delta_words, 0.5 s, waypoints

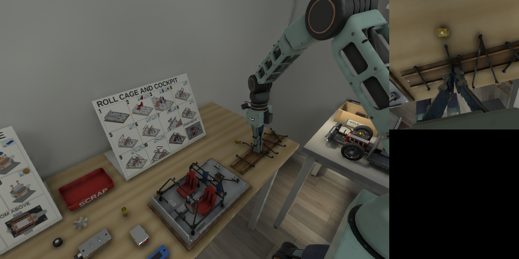R 293 561 661, 15 98 -15, 71 0 71, 3. Base. Camera 596, 2 59 81, 100 -4 0

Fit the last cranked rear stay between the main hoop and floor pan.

R left 14 up 65 near 12 tipaway 4 ccw 15 tipleft 6 close 3
